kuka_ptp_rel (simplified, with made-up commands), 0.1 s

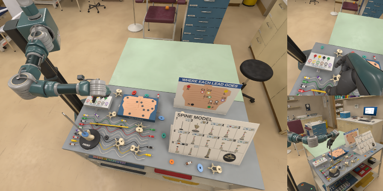R joints 87 99 -92 85 -60 96 125, 284 -505 270, -50 7 -86, 58 77 -27, 39, tips 15 9 125, 15 84 126, 6 43 74, -10 40 67, -21 39 60. Torso joints 787. Base. Camera 430 -1067 969, 14 56 -82, 95 -30 -5

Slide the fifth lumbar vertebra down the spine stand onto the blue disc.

PTP_REL {A1 -0.61, A2 -2.34, A3 -0.49, A4 2.73, A5 -0.53, A6 -0.85, A7 -1.67}
GRIP(39.1)
